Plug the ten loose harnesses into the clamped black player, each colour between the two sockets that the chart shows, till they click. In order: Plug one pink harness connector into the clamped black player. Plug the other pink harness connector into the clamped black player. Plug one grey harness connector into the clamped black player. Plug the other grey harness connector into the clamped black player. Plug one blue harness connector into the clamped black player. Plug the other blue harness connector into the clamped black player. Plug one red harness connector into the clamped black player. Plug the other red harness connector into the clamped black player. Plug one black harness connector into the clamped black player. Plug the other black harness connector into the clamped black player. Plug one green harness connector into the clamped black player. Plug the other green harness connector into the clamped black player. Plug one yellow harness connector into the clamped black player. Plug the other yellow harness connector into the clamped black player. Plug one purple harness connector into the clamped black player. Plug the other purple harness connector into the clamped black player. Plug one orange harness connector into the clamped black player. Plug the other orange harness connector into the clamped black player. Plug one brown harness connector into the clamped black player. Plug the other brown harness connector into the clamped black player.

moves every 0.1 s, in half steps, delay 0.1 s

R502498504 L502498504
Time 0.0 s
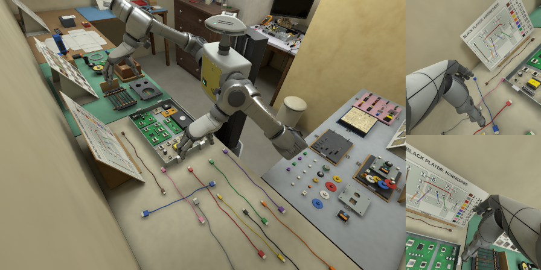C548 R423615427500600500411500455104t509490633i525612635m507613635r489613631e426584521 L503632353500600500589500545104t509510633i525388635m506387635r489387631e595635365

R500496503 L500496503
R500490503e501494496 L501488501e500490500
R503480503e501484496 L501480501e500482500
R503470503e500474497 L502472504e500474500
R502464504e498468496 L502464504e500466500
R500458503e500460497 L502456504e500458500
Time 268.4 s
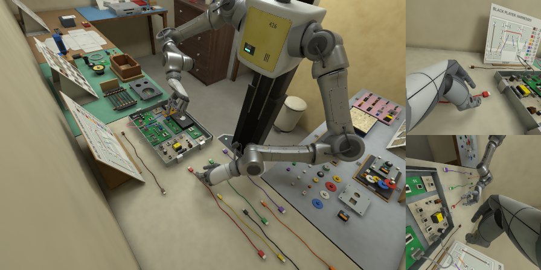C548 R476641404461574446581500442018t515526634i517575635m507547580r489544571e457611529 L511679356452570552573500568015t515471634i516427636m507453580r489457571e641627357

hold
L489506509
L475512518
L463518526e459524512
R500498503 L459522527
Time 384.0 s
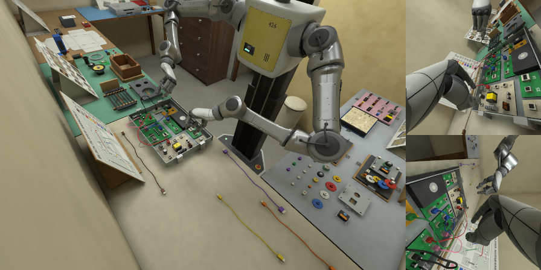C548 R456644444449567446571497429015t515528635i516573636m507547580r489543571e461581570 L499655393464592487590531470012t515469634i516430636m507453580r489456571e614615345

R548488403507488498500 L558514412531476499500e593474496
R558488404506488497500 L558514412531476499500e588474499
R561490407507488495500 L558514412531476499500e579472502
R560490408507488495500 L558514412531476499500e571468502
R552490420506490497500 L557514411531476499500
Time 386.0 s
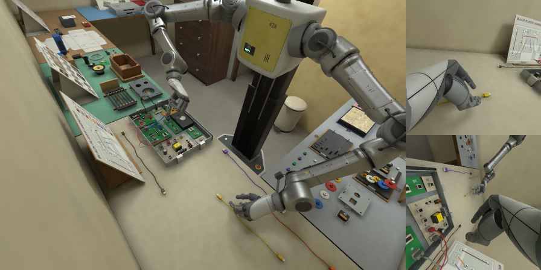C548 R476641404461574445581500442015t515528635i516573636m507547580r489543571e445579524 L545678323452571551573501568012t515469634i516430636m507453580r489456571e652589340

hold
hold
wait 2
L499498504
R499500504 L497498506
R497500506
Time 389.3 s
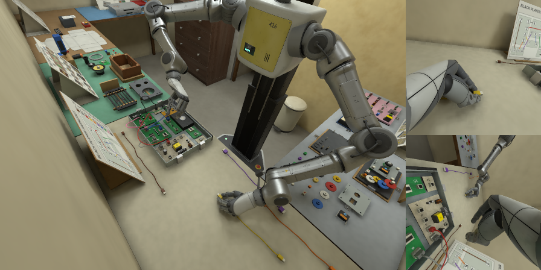C548 R476641404461574445581500442015t515528635i516573636m507547580r489543571e446579524 L533689330450571550571500570002t516464635i517439637m507453580r489456571e648609347

Lt503469487i506530484m500500496r500500497
Lt505459479i508538477r500500497
Lt504463483i507534481m500500497r500500497
Lt504465484i507533482m500500497r500500497
Lt503473489i505526487m500500497r500500497
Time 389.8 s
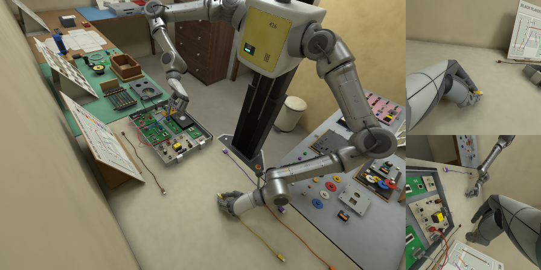C548 R476641404461574445581500442015t515528635i516573636m507547580r489543571e445579524 L533689330450571550571500570000t516462634i518441635m507453576r489456567e648609347

Lt501481493i503519492m500500497r500500497
Lt501482493i503518492m500500497r500499497
L501488501t501482493m500500497r500499497
L500470503t501482493m500500497r500499497
L499452504496504502500t501481494m500500497r500499498
L497438506493510502500t501481494m500499498
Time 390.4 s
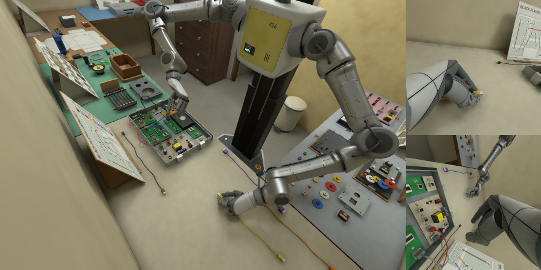C548 R476641404461574445581500442015t515528635i516573636m507547580r489543571e446579524 L533687330450571550571500571000t516463634i517441635m507453570r489455562e649608347

L498432509487514502500t502477491i504522490m500499498r500498499
L493430510482520502500t502479492i504520491
L491430513479524502500t502475490i504523489
L491430513476526502500t503471488i505527486
L491436516476528502500t503468485i506531483
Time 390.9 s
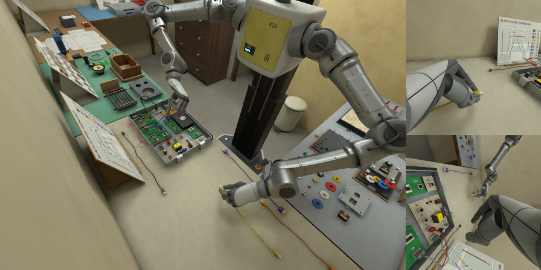C548 R476641404461574445581500442015t515528635i516573636m507547580r489543571e446579524 L532670332456577546580510559000t516463634i518441635m507452568r489453560e651595342

L488436519476530502500t504464483i506534481
L485434519476528502500t505461480i508537477
L487436520475528501500t505461480
L488436522475528501500t505461480
L487436520476528502500t504461480
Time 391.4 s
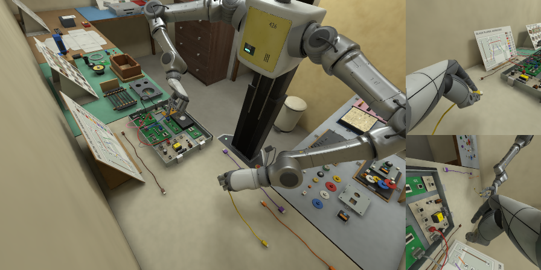C548 R476641404461574445581500442015t515528635i516573636m507547580r489543571e446579524 L529652336466587536592523530000t517462634i518441635m507452568r489453560e645572335

L485436522476530502500t504461480
L487436523476530502500t504461480
L487438523476528502500t504461480
L487438523476528502500t504461480
L485440522475528501500t504461480
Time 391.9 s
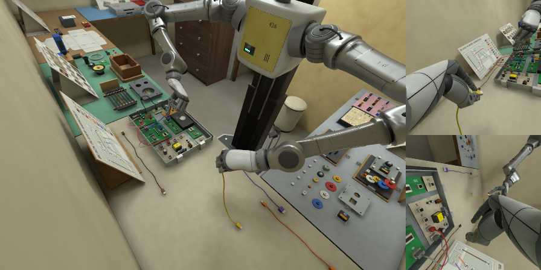C548 R476641404461574445581500442015t515528635i516573636m507547580r489543571e446579524 L525638340471593525596529502000t517462634i518441635m507452568r489453560e640556333

L484444523475528501500t504461480
L484452526476528500500t504461480
L483458528477528501500t504461480
L480462528476528502500t504461480
L480464528475528501500t504464482i508535480
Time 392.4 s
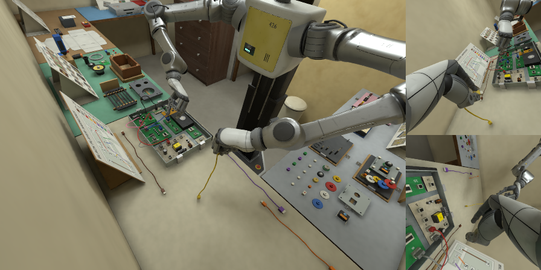C548 R476641404461574445581500442015t515528635i516573636m507547580r489543571e446579524 L521624345474596509592527472000t517462634i518441635m507452568r489453560e632538334

L480466531475528501500t502471488i505528486m500499499r500500499
L479466532475528501500t501479492i504520491
L477466534476528502500t501481493i503519492
L476466532476528502500t501480493i504520492
R505500494 L477466534475528501500t501482494i504518493
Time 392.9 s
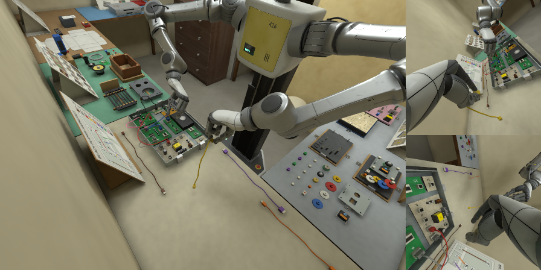C548 R476641404461574445581500442015t515528635i516573636m507547580r489543571e446579524 L516616351473596494581519444001t516463634i517440635m507451567r489453559e623527336

R508506480 L477466534475528501500t501482493m500501501r500500501
R511512464 L479468532476528502500t501480493i499520491
R515518448499500501500 L479472529479526502500t501482494i498518492
R520524434 L481476526483520501500t502482494
R523528424496500502500 L484480523486514501500t502482494
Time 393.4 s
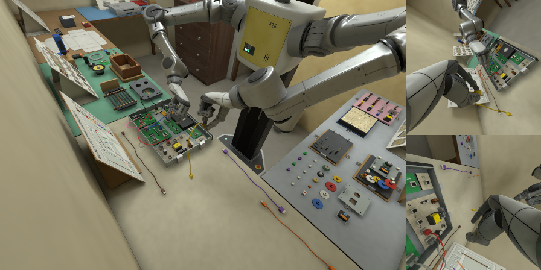C548 R478645395461574445581500442015t515528635i516573636m507547580r489543571e447585513 L508607359467592479562504421000t516462634i522441636m507452568r489453560e611514342

R525528422 L487486520492510500500t502482494
R522524431 L489492517t503481493
R520518442497500503500 L491496513
R516514455 L492498512499500501500
R510510474 L496498510
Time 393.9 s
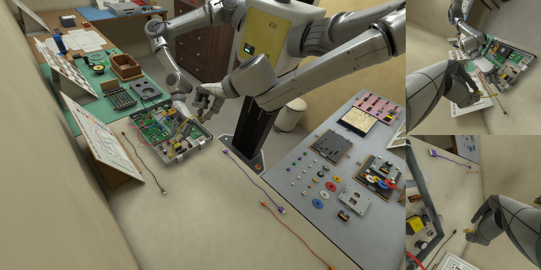C548 R484651377460572444581500442015t515528635i516573636m507547580r489543571e451594496 L505605363465591476557500418000t516462634i521440636m507452568r489453560e607511343

R504504490
hold
hold
hold
hold
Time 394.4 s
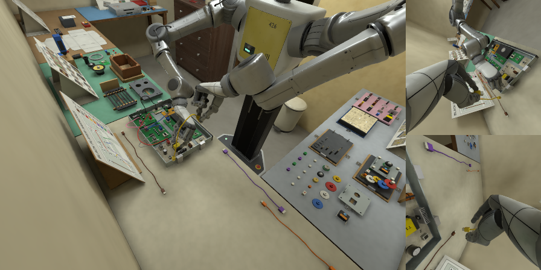C548 R484653374460572444581500442015t515528635i516573636m507547580r489543571e452595495 L504605364465590476557500418000t516462634i521440636m507452568r489453560e607511343

hold
hold
hold
Lt505482494
Lt505482494
